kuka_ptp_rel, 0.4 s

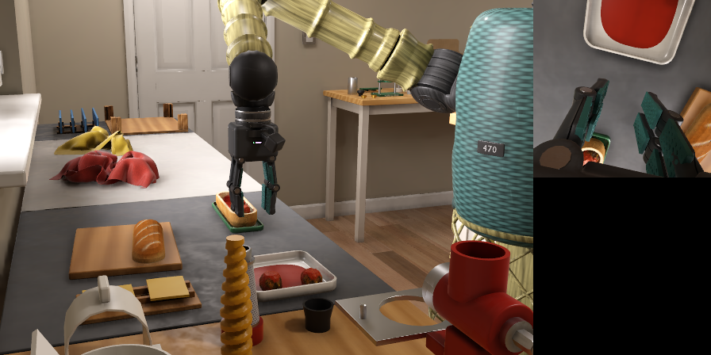R joints 126 39 48 111 -69 -67 -10, 690 -172 101, 0 -1 -100, 93 -38 0, 45. Torso joints 595. Base. Camera 1354 694 420, -61 -76 -24, -78 63 0

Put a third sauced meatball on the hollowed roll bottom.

PTP_REL {A1 -4.07, A2 -9.54, A3 3.49, A4 -8.34, A5 3.14, A6 0.31, A7 1.25}
